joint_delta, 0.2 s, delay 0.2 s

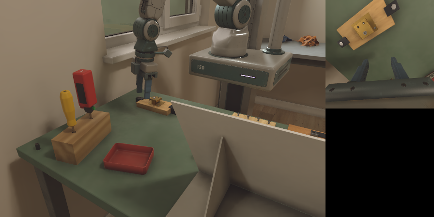R joints 20 35 -1 127 -6 13 7, 439 -155 98, 6 -6 -100, 37 93 -4, 52. Torso joints 600. Base. Camera 1023 386 426, -71 -55 -45, -61 79 -1

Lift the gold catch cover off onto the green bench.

R593492553559420481358500
